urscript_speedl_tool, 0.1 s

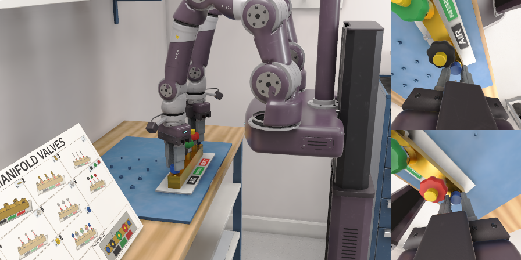R -4 504 1533, 0 100 0, -65 0 76, 27. L -66 504 1286, 0 100 0, 65 0 -76, 27. Base. Camera 590, -1 30 95, 100 2 0

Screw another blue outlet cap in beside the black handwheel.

speedl(in_tool([0.000, 0.000, 0.000, -0.04, 0.02, -1.07]), a=5) # right
rq_move(142) # right
speedl(in_tool([0.000, 0.000, 0.000, 0.00, 0.01, -1.06]), a=5) # left
rq_move(155) # left
set_base([0.000, 0.000, 0.00])
